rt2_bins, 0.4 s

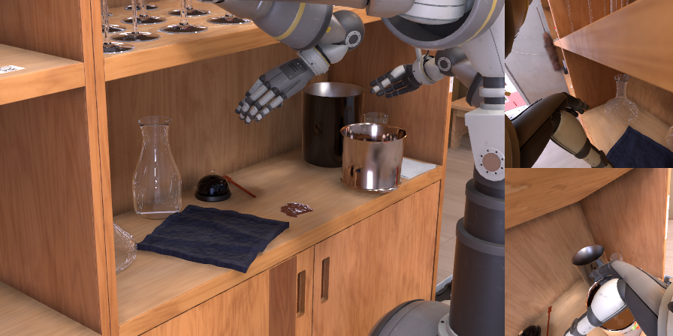R 474 -254 261, 70 52 -50, 53 -84 -12, 81, tips 13 -10 103, 18 89 104, 3 90 105, -11 90 102, -24 88 86. L 429 195 315, 53 0 -85, -6 -100 -4, 81, tips 13 10 103, 18 -89 104, 3 -89 105, -11 -90 102, -24 -88 86. Camera -531 1321 718, 62 -71 -33, -75 -66 0

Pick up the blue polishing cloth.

0 138 195 99 109 127 143 0 128 128 128 128 128 128 128 128 128 128 128 128 128 128 128 128 128 128 128 128 128 0 128 128 128 128 128 128 128 128 128 128 128 128 128 128 128
